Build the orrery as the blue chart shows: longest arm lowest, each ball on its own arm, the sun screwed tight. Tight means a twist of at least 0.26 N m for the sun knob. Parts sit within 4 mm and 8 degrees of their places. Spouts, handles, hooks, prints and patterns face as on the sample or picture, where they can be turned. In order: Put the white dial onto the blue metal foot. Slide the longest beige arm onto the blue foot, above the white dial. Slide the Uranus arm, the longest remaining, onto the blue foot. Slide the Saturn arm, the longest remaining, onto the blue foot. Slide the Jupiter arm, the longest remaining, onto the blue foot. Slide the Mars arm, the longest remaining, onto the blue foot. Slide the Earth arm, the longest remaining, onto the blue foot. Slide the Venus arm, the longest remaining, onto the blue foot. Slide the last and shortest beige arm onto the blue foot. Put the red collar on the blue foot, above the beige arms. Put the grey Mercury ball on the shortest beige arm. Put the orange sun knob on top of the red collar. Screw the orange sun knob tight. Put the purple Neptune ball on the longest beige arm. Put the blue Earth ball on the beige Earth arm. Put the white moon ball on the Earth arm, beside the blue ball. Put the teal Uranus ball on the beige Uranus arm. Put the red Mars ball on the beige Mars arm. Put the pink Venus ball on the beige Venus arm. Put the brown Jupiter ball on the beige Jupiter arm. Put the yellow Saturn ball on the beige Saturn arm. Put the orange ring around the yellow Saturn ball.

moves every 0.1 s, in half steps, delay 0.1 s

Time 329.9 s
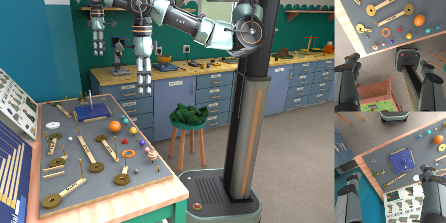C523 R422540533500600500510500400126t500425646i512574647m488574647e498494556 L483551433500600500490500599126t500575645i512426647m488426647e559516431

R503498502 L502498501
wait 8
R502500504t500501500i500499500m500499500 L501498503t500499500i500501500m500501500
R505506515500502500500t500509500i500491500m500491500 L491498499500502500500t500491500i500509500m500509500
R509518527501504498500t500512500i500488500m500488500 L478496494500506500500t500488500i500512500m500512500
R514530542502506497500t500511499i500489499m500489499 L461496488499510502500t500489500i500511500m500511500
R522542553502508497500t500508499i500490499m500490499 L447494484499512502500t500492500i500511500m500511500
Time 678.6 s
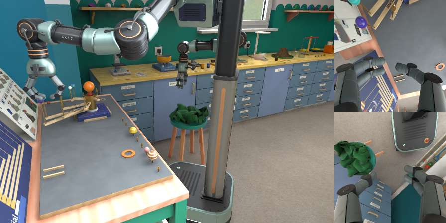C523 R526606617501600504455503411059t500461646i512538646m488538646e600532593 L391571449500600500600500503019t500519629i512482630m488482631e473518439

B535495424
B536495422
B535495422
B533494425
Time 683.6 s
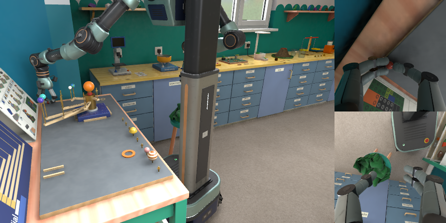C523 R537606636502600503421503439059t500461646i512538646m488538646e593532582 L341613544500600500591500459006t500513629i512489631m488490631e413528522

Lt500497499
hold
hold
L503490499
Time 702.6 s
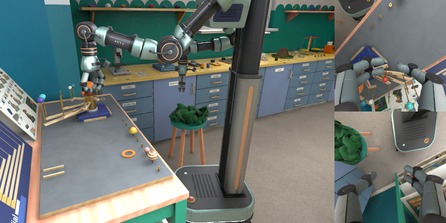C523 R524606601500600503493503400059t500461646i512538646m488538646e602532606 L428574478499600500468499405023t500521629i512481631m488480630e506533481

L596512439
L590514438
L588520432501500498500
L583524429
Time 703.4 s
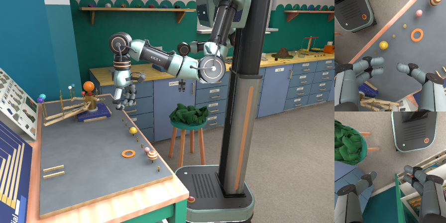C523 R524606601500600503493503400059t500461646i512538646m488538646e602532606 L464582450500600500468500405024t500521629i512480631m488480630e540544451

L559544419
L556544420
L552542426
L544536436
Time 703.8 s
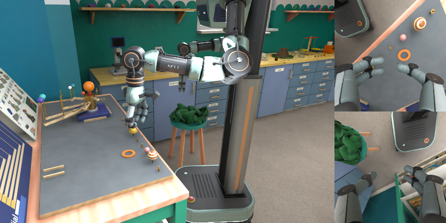C523 R524606601500600503493503400059t500461646i512538646m488538646e602532606 L476592433500600500468500405024t500521629i512480631m488480630e556536432

L533524454
L520514470
L510508487
L504506498
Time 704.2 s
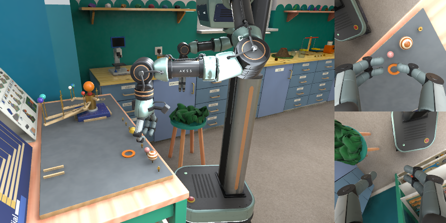C523 R524606601500600504493503400059t500461646i512538646m488538646e602532606 L484598422500600500468500405024t500521629i512480631m488480630e562529424

L501504503
hold
hold
hold
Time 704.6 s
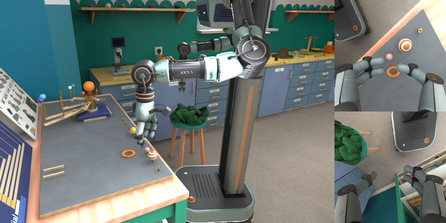C523 R524606601500600504493503400059t500461646i512538646m488538646e602532606 L484599422500600500468500405024t500521629i512480631m488480630e562529424

hold
hold
L498498503
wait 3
L501506503
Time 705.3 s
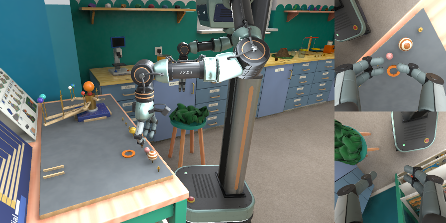C523 R524606601500600503493503400059t500461646i512538646m488538646e602532606 L483599423500600500468500405024t500521629i512480631m488480630e562530425

L501516503
L501530503
L501538503
L502538504
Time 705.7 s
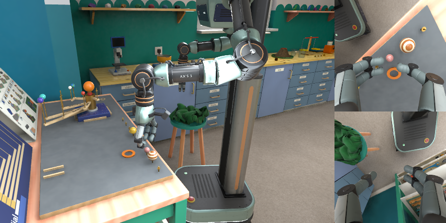C523 R524606601500600503493503400059t500461646i512538646m488538646e602532606 L483603423500600500468500405024t500521629i512480631m488480630e562532427

L503530502
L502520501
L500512500
hold
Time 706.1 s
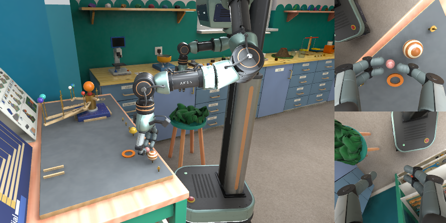C523 R524606601500600503493503400059t500461646i512538646m488538646e602532606 L484609423500600500468500405024t500521629i512480631m488480630e561535431

L500500500
hold
Lt500494500i500505500m500505500
hold
Li500505500m500505500
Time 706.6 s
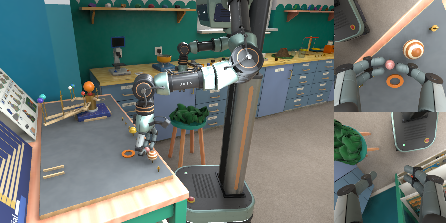C523 R524606601500600504493503400059t500461646i512538646m488538646e602532606 L483610423500600500468500405019t500518629i512483631m488482630e561535431

Lt500497500i500505500m500505500
Lt500501500i500505500m500505500
Lt500501499i500501499m500500499
Lt500499498i500501498m500500499
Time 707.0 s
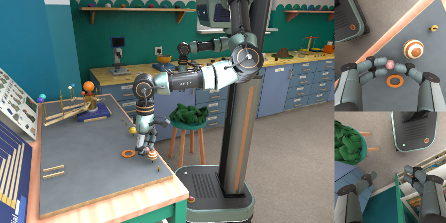C523 R524606601500600503493503400059t500461646i512538646m488538646e602532606 L483610423500600500468500405012t500516629i512487631m488488630e561535431

Lt500496498i500502498m500501499
hold
Lt500496499i500504499m500503499
Lt500496499i500505498
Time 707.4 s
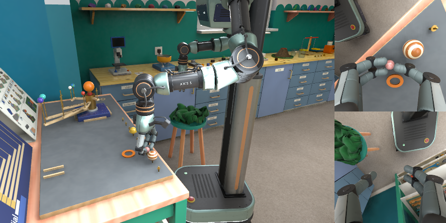C523 R524606601500600504493503400059t500461646i512538646m488538646e602532606 L483610423500600500468500405010t500514628i512486631m488489629e561535431

Li500506498m500502499
hold
L502492501m500502500
L501484503t500496499i500506497
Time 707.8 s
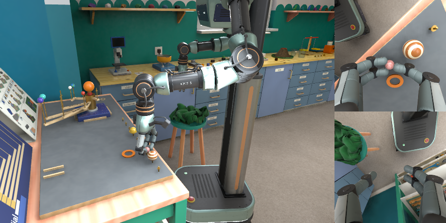C523 R524606601500600504493503400059t500461646i512538646m488538646e602532606 L484610423500600500468500405009t500514629i512486631m488490629e561535431

L501476503
L499472506
L489468519t500497499m500501500
L473464537
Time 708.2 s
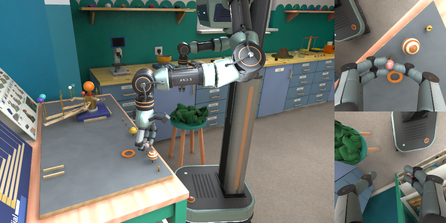C523 R524606601500600504493503400059t500461646i512538646m488538646e602532606 L483605424500600500468500405008t500514629i512486631m488490629e561534429

L455458559500502500500
L441458577
L432458588500504500500
L430460591
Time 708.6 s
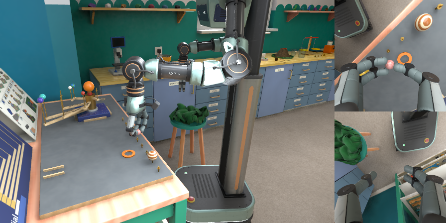C523 R524606601500600504493504400059t500461646i512538646m488538646e602532606 L473597436500600500467500405008t500514629i512486631m488491630e554539437

L430458591500504500500
L430458591
L431460589500502500500
L431460589500502500500
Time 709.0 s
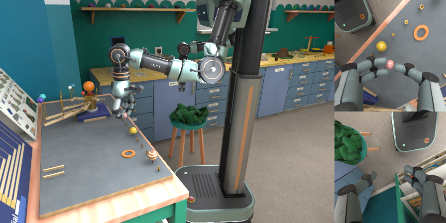C523 R524606601500600504493503400059t500461646i512538646m488538646e602532606 L457588457500600500465500406008t500514629i512486631m488491630e534546461

L431460589500504500500
L430460591
L434460589
L432460588499502502500
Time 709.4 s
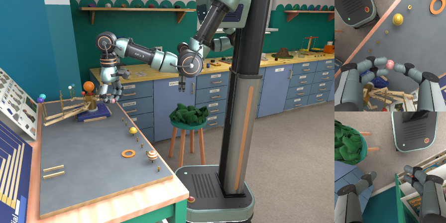C523 R524606601500600503493503400059t500461646i512538646m488538646e602532606 L444582473500600500463500407008t500514629i512486631m488491630e522543475

L431458589499504502500
L432460588
L433460586500502500500
L441466577500502500500
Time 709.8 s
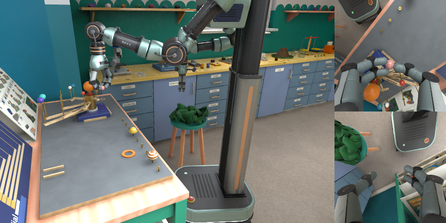C523 R524606601500600503493503400059t500461646i512538646m488538646e602532606 L430574491500600500462500408008t500514629i512486631m488491630e509534489

L453470562
L471480541
L485488521501502503500
L496498507
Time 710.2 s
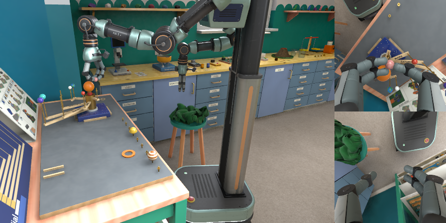C523 R524606601500600503493503400059t500461646i512538646m488538646e602532606 L421569502500600499461500408008t500514629i512486631m488491630e499524496

L500502500
L501504498
hold
hold
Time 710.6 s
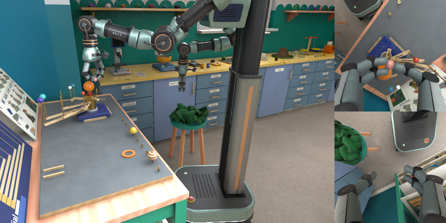C523 R524606601500600503493503400059t500461646i512538646m488538646e602532606 L420569503500600500460500408008t500514629i512486631m488491630e499524496

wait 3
L504498498
L505498496
hold
hold
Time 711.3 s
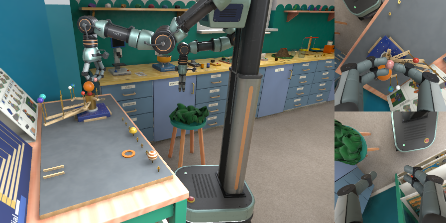C523 R524606601500600503493503400059t500461646i512538646m488538646e602532606 L420569502499600500460500408008t500514629i512486631m488491630e499524496

hold
L502504501502500497500
L503512502503500495500
L504524500503500495500
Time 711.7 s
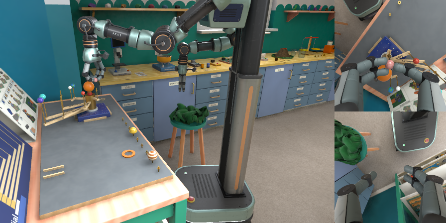C523 R524606601500600503493503400059t500461646i512538646m488538646e602532606 L421570503501600500460501408008t500514629i512486631m488491630e499524496

L504532500505500496500
L503530499t500498500m500501499
L503522499
L503516499
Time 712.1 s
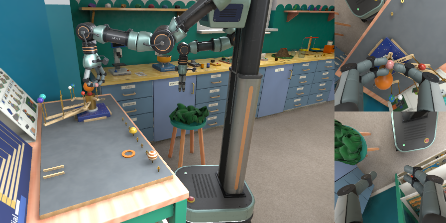C523 R524606601500600503493503400059t500461646i512538646m488538646e602532606 L421576503503600503460504408009t500514630i512487631m488491629e498523494

L503512499
L503508499
L503506499t500496499i500506497
Lt500496498
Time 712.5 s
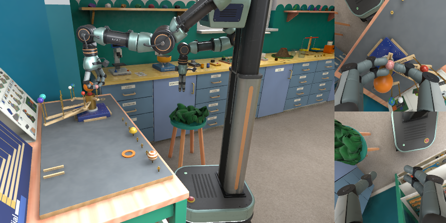C523 R524606601500600503493503400059t500461646i512538646m488538646e602532606 L421578503503600503460504408008t500515630i512487631m488491629e498524494

Li500507497
Lt500494497i500508496m500503499
Lt500489494i500513493m500507496
Lt500483490i500517489m500512493
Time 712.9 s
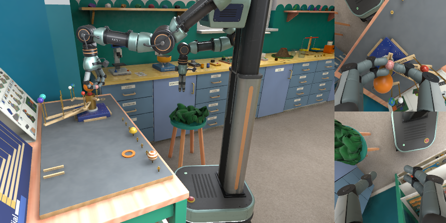C523 R524606601500600503493503400059t500461646i512538646m488538646e602532606 L421578503503600503460504408008t500514629i512487631m488491629e498523494

hold
Li500518488
L504506498
L504512498i500519488
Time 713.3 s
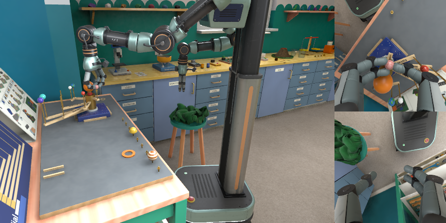C523 R524606601500600503493503400059t500461646i512538646m488538646e602532606 L421578503503600503460504408006t500513629i512487631m488492628e498524494

hold
hold
hold
L503510499492500490500
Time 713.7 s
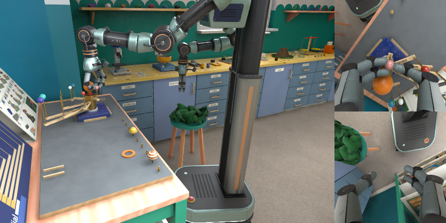C523 R524606601500600503493503400059t500461646i512538646m488538646e602532606 L421579503503600503460504408006t500513629i512487631m488492628e498523494

L502512501486500480500
L502514501485500479500
L503514499491500488500
L505512499m500507497
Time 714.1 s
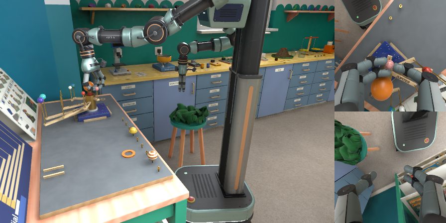C523 R524606601500600503493503400059t500461646i512538646m488538646e602532606 L421581503515599494460501408003t500512628i512486631m488499624e490513494

Li500520487m500500503
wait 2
L505512499i500521486m500498504
Lt500490494i500514492m500499502
Lt500498499i500503499m500500501
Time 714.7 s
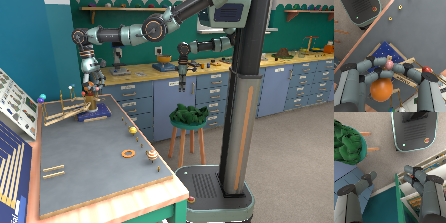C523 R525606601500600503493503400059t500461646i512538646m488538646e602532606 L421581503514599494460500408002t500512628i512486631m488499623e490512494

Lt500501500i500499500m500499500
Lt500503500i500498500m500497500
Lt500504501i500497501m500496501
Lt500506501i500495500m500489503
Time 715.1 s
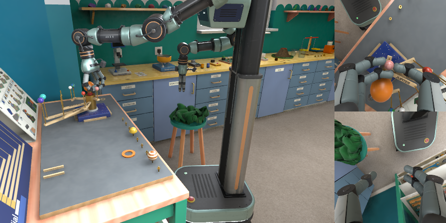C523 R524606601500600503493503400059t500461646i512538646m488538646e602532606 L420582503515599494460501408007t500515628i512483631m488499621e490513494

Lt500505501m500484508
Lt500503500m500481508
Li500501499m500484507
Li500502500m500494503
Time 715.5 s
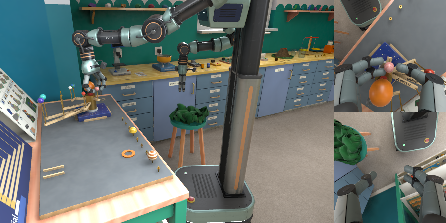C523 R524606601500600503493503400059t500461646i512538646m488538646e602532606 L421583503515599494460501408023t500520629i512480631m488480630e490513494

L502494501t500500501m500501501
L500486500m500504499
L503478499
L503474499
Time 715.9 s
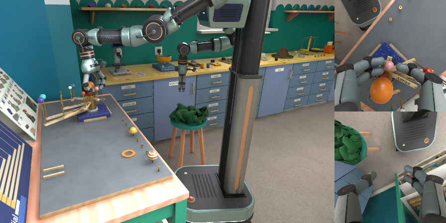C523 R524606601500600503493503400059t500461646i512538646m488538646e602532606 L421581503515599494460501408022t500520630i512481631m488481631e490513494

L503474499m500501500
L503476499501500503500
L508476495501500505500
L515472483504500509500
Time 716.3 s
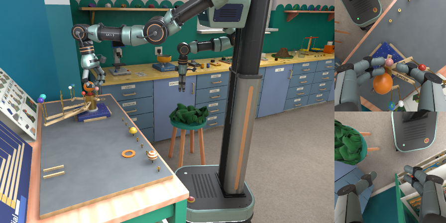C523 R524606601500600503493503400059t500461646i512538646m488538646e602532606 L421576503514599495460501408021t500520630i512482631m488482631e491515495

L529470464504500512500
L549482439504498512500
L562500421504498509500t500507500i500493500m500493500
L566514411503498507500t500509500i500491500m500491500
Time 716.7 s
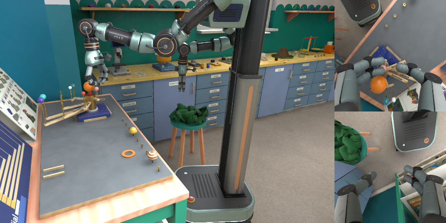C523 R524606601500600503493503400059t500461646i512538646m488538646e602532606 L428572494506600498461500408021t500520630i512481631m488482631e501527493

L563520412502498504500
L567524410501496503500
L567524414
L568526412501498503500
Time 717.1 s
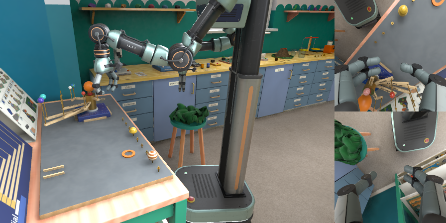C523 R524606601500600503493503400059t500461646i512538646m488538646e602532606 L441576476502600499463500407038t500528630i512473631m488473631e514539482

L565524413501498503500
L566526411501498503500
L568526412
L568526412500496500500
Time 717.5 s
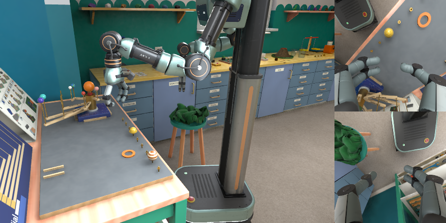C523 R524606601500600503493503400059t500461646i512538646m488538646e602532606 L454582459501600500464500407039t500529630i512473631m488473631e528545465

L568524412500496500500
L568524412
L568524412502498501500
L564524415
